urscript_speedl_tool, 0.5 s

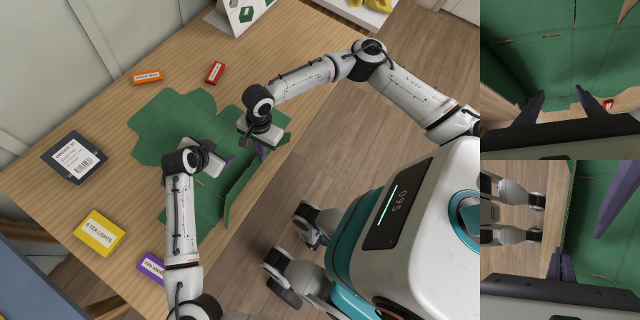R 132 702 310, 19 97 -14, -79 24 56, 2. L -2 684 319, 34 79 50, -83 0 56, 80. Base. Camera 743, 8 92 39, 100 -9 0

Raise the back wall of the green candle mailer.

speedl(in_tool([-0.006, -0.005, -0.023, 0.01, 0.12, -0.03]), a=5) # right
rq_move(255) # right
speedl(in_tool([0.071, 0.042, -0.112, 0.11, -0.28, -0.54]), a=5) # left
rq_move(96) # left
set_base([0.000, 0.000, 0.000])
